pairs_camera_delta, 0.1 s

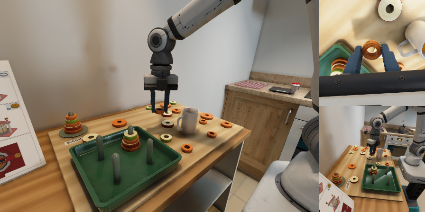R 1 9 543, -3 94 34, 99 -1 13, 34. Base. Camera 306, 4 -94 -34

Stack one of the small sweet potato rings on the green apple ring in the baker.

position x=-34 y=+8 z=-40 rotation rx=-0.3 ry=-0.1 rz=+0.2 grip=-2 | base forward=+0 left=+0 turn_left=+0.0
